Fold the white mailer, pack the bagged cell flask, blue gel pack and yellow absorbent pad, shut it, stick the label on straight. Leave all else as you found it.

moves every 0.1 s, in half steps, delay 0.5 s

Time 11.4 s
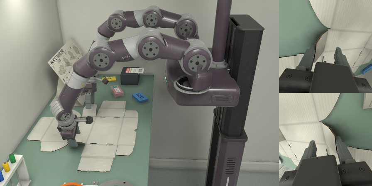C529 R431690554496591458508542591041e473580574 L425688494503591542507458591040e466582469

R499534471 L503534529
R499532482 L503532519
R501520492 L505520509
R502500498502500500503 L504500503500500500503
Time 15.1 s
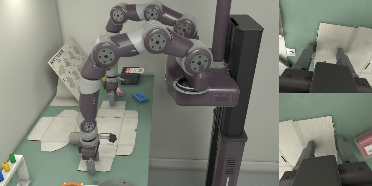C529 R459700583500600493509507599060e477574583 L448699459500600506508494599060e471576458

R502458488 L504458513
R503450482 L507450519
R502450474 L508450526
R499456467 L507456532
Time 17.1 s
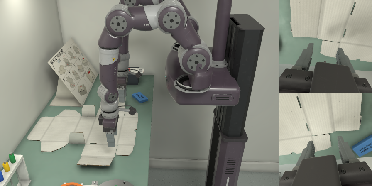C529 R476682561499600494509506599060e489555566 L469681478500600506508494599060e482555472

R506532503 L504532501
R508562503 L506562501
R504560503 L506558501
R500536498 L501536504
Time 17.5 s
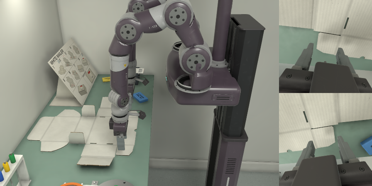C529 R483689558499600493509507599060e496562562 L476688481500600507508493599060e489562475

R501516492 L501516508
R502508488 L504504511
R501506482 L502504512
R502504478 L502500514
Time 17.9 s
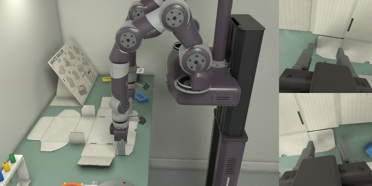C529 R484698558500600493508507599060e496569562 L477696481501600507508493599060e489569475

R499490482 L500488512
R498474486 L500472512
R497456479 L503456521
R500450476492500501492 L504450523506500499492
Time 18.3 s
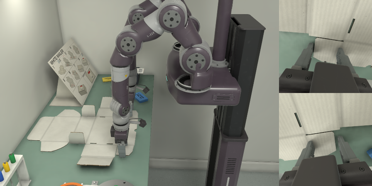C529 R484700557499600495508505600061e495573561 L477699483500600506508494600061e489573477

R501466496480500501500 L501466504519500497500
R502488523469500503489 L500488478531500497488
R503508533465500504500e535512548 L497508467537500498500e528532417
R503518531465500504500 L499518469535500498500
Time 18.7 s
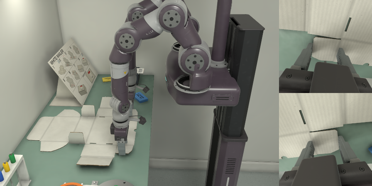C529 R484697555500600496509504600063e496571559 L477695484500600505508495600063e489571478

R501526518465500502500 L499524484535500498500
R501522508469500503500 L499520496531500499500
R502512500481500503500e497526530 L502512500518500499500e486526471
L504504501e484508487
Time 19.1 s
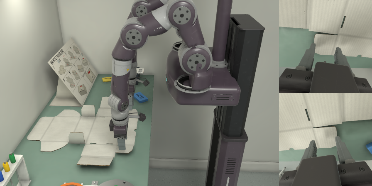C529 R484691557499598482508518598050e501566565 L477690482502598518508481598050e493566473

hold
R504500501500500500500
hold
hold
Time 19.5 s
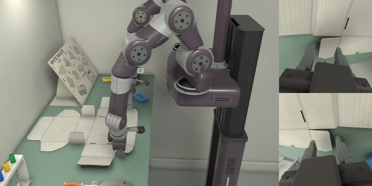C529 R484696560497592461508539592050e503575578 L476694479503592539508461592050e495575460

hold
hold
L502500498
R500500498
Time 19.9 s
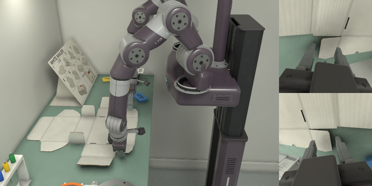C529 R484696560496591458508543590050e502576580 L476695479503591542507458590050e493576458

L502500500
hold
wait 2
R500500488 L502500512
R498500475 L502498525
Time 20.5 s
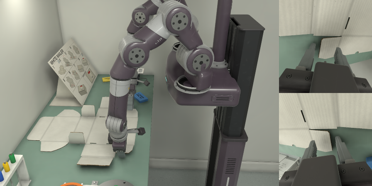C529 R484697560496591458508542590050e502576580 L476695479503591542507458591050e493576458

R498486473 L504486527
R500470476 L504472525
R500462464 L506462535
R500460453498500500490 L507460546502500500490
R498472449 L506472550
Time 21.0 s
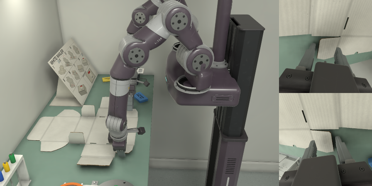C529 R484697558497591458508542590050e502576579 L476695481503591542507458591050e493576459

R496486449498500500490 L506488550502498500481
R496500453e487500467 L505500545e491500531
R497510457e486512471 L503510543
R499522459e484522473 L504522539
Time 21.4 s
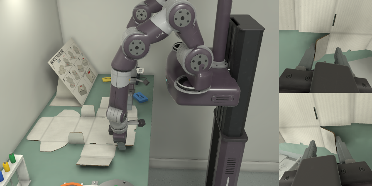C529 R483691552496591459508542591048e503572574 L477689488503591541508459591050e494571464

R498530463 L506530535
R499532471 L505532529
R499532480 L503532519
R502520490 L503520509e483520507
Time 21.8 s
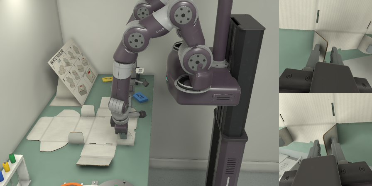C529 R482689541497591458508542591030e502568566 L478687498503591541507458591030e495568471

R503502496500500502503 L502500502500500500503e487498504
R503464505508500499500 L501462494492500501500
R504426515516496499509 L501424484484504501509
R494410513517484505500 L502414476481522505500
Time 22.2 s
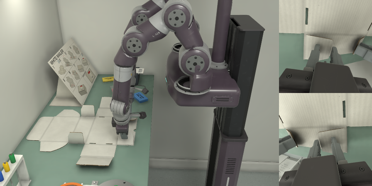C529 R482696535497591458508542590030e500574561 L478694505503591542507458591030e494574477

R483420505517468509511 L505428470482540509509
R466446495514452512500 L501454468484554512500
R456472487510442516510 L499474469486562510510
R452488484505440517500 L499486471488564510500
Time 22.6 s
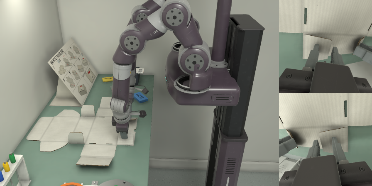C529 R481692535497593462508538592042e500573559 L478690504503593538507462592042e493572478

R452494482505440517509 L499490471488564510509
R457498477505440517500e475508480 L503492472490564511500e493492503
R460504469503438517508 L505494472490564511508
R460516461503438517500 L501494472490564511500
